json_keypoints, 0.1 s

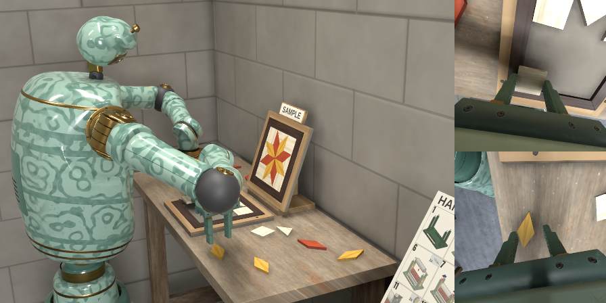R 331 -241 843, 0 0 -100, 98 22 0, 47. L 362 66 846, 0 0 -100, 0 -100 0, 48. Base. Camera -174 -1552 1512, 36 88 -30, 92 -39 -3
{"right": {"points": [330.5, -241.6, 963.4, 297.7, -248.6, 843.4, 363.5, -234.1, 843.5]}, "left": {"points": [361.6, 67.0, 965.8, 361.7, 32.3, 845.9, 361.8, 100.7, 845.7]}, "base": [0.0, 0.0, 0.000]}

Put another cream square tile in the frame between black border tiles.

{"right": {"points": [321.6, -252.6, 959.4, 288.8, -260.0, 839.4, 354.4, -244.6, 839.4]}, "left": {"points": [359.3, 62.1, 963.1, 359.5, 32.1, 843.3, 359.6, 90.6, 842.9]}, "base": [0.0, -0.1, 0.000]}
